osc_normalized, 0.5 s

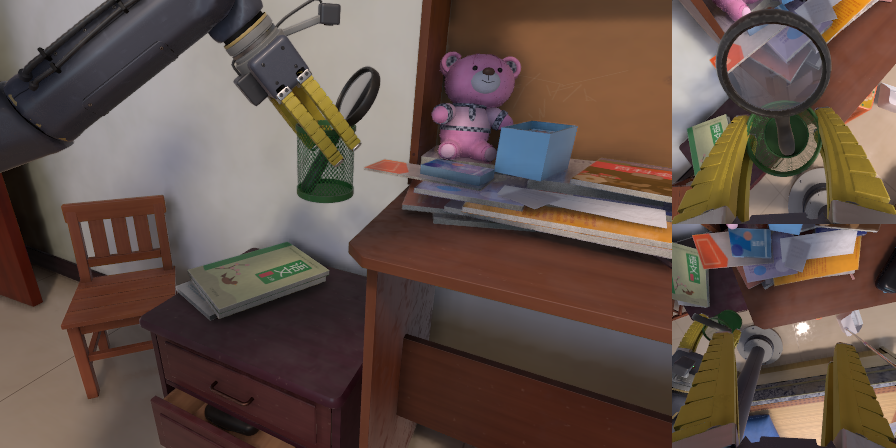R 654 -196 618, 0 0 -100, 3 -100 0, 110. L 588 -19 424, 57 -22 -79, -36 -93 -1, 75. Camera 218 -428 538, 63 68 -39, 74 -68 1

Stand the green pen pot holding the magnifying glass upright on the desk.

[0.000, 0.000, 0.000, 0.000, 0.000, 0.000, -1.00, 0.221, -0.668, 0.006, -0.003, -0.008, 0.069, -0.26]
